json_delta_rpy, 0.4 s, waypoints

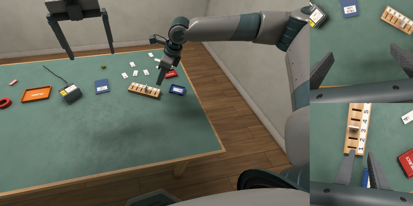R 634 -195 93, 15 20 -97, 81 -58 0, 28. L 637 63 289, 0 0 -100, 0 -100 0, 128. Camera 130 -22 578, 60 -17 -78, -28 -96 0

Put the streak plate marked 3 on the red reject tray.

{"right": {"position": {"x": 0.8, "y": 46.0, "z": -7.2}, "rotation": {"roll": 26.5, "pitch": -17.7, "yaw": -4.2}}, "left": {"position": {"x": -0.2, "y": -0.4, "z": -0.1}, "rotation": {"roll": 0.0, "pitch": -0.1, "yaw": 0.0}}}
